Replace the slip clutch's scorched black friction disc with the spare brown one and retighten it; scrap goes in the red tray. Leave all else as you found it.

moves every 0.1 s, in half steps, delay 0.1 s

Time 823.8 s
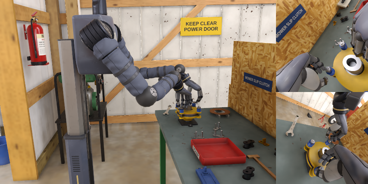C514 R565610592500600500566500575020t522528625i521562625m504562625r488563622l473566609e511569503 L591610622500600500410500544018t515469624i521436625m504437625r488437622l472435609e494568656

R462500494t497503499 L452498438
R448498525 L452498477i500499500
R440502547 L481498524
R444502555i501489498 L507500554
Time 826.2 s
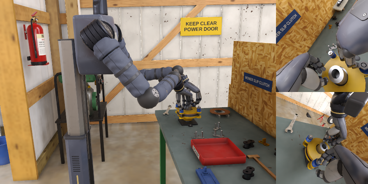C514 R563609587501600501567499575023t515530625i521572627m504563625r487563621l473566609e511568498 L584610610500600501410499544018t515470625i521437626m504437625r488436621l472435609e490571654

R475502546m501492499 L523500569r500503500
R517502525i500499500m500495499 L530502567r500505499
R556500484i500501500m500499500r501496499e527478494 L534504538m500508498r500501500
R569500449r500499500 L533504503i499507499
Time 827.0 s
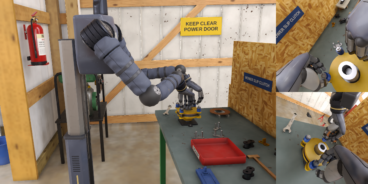C514 R567609586500600500566500575018t515530625i521563625m504563625r487563622l473566609e513567497 L589610614499600500410499544021t513473625i521438625m504438625r488437621l472435609e494569654

R441500549 L479500525
R444502557i501489498 L508500556
R475502546i500493499 L523500571
R519502523i500499500m501496499r501495499 L530500567r500505499
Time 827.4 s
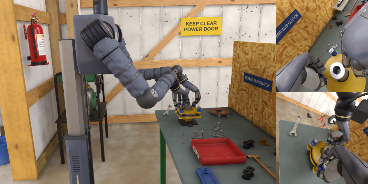C514 R558609593501600500567499575020t515530625i521564625m504566626r487568622l473566609e510569501 L585610614500600500411500545019t515470625i521437625m504434626r488432622l472435609e490569656

R558500482m500499500 L534504538m500508498r500501500
R567500451 L533506503m500503499
R538500445i500501500 L506502450i500503499m500501500
R500498453 L473496420m500499500
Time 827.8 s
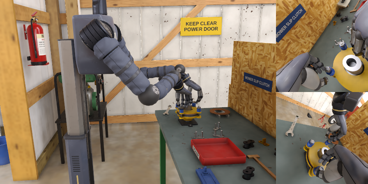C514 R565609591500600500566500575021t520526625i521562625m504563625r487563621l473566609e513567502 L591610622500600500410500544017t515469625i521437626m504438625r488437622l472435609e495567657

R461498492t498503499 L452498436i500499500
R446498526t500501500 L452498477i500499500
R441500549e487512525 L479498525
R444502557i501488498e490508531 L508500556
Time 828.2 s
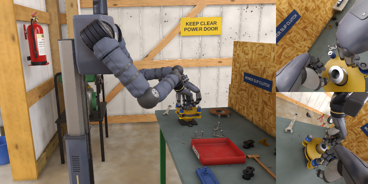C514 R563609587501600500567499574022t515531624i520573627m504563625r487563621l473566609e511569498 L584610610500600501410499544018t515470625i521437625m504437625r488437622l472435609e490570654

R477502546 L523500569
R519502521i500499500 L528500568r500505499
R558500482 L534502538m500508498r500501500
R567500451 L535504503i499508499
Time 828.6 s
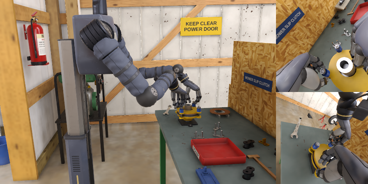C514 R559609595501600500566500575017t515531625i521561625m504563625r487564622l473566609e511568504 L587609621500600500411500545022t515470625i522430626m504435626r488436622l472435609e492567658

R538500445i500501500 L506502450m500501500
R495500458 L473498418i500501500e487526468
R460500494 L450498439
R446498526 L450498478t505495499i500499500
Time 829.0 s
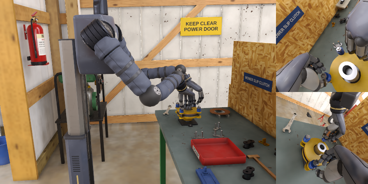C514 R567609586500600500566500575018t515530625i521563625m504563625r487563621l473566609e513567497 L589610614499600500410499544022t511474625i521438625m504438625r488437622l472435609e494569654

R442500547 L479498525
R451502549i500489498 L509500553
R481504539i500496499m501491497 L524500566r500505498
R521502520i500499500 L530500567r500506498
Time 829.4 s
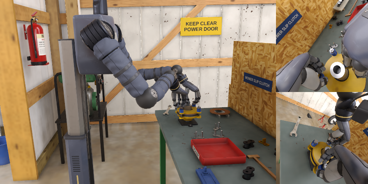C514 R558609593501600500566499575019t515530625i521563625m504565626r487569623l473566609e509570501 L585610614500600499411500545019t515469624i521437625m504433626r488432623l472435609e490569656

R558500482i500501500m500500499r500497499 L534502536m500508498r500501499
R570500455m500501500 L537504509i499507498m500502499
R549500459r500500501 L525502493i499503499
R522498479r500501500 L511498494i500501500m500499500
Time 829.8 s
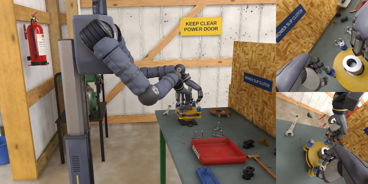C514 R566609591500600500566500575022t518525626i521562625m504563625r487563621l473566609e513567502 L591610623500600500410500545017t515469624i521436625m504438625r488437621l472435609e495567657

Lr500500501
hold
hold
hold
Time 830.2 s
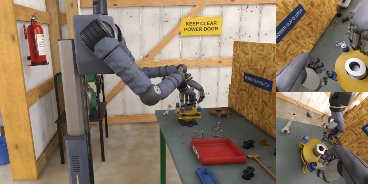C514 R569609588500600500566500575017t515530625i521563625m504563625r487564621l473566609e514566500 L593610622500600500410500544017t515469624i521437625m504437625r488436622l472435609e496567656

R502502498
L502500498
hold
hold
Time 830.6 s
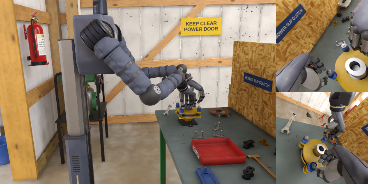C514 R569609588500600500566500575017t515530625i521563625m504563625r487564621l473566609e514566500 L593610622500600500410500544017t515469624i521437625m504437625r488437622l472435609e496567656

hold
L481500457
L461500420
L450500435
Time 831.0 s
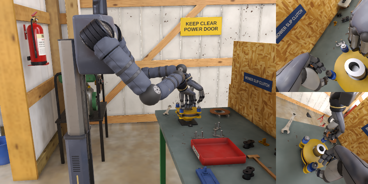C514 R569609589500600500566500575017t515530625i521563625m504563625r487564621l473566609e514566500 L591610619500600500410500544019t513471624i521437625m504437625r488437622l472435609e495568655

L452500475t504495500
L480500521
L509502551500500500500r500501499
L529502572r500504498
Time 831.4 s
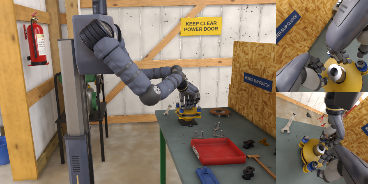C514 R569609588500600500566500575017t515530625i521563625m504563625r487564621l473566609e514566500 L583610611500600500411500545017t515469625i521437625m504437625r488433623l472435609e490570655

L535504570r500507498
L535504540m500507498r500502500
L529502504
L502498451r500499500
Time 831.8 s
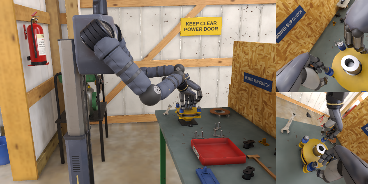C514 R569609588500600500566500575017t515530625i521563625m504563625r487564621l473566609e514566500 L589610622500600500411500545019t515469625i522434626m504436625r488437621l472435609e494567658

L471498418m500499500
L452498436m500499500
L454498475t504496499
R500500498 L480500523
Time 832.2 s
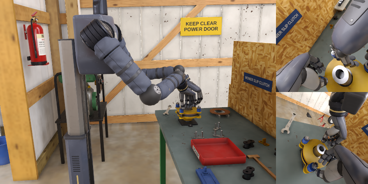C514 R569609589500600500566500575017t515530625i521563625m504563625r487564621l473566609e514566500 L587610612500600500410500545019t514471625i521437625m504437625r488437621l472435609e492570654

R500500502 L511502553
L529502570
L534502564t500501500m499502500r500506499
L534504536m499506499r500502500
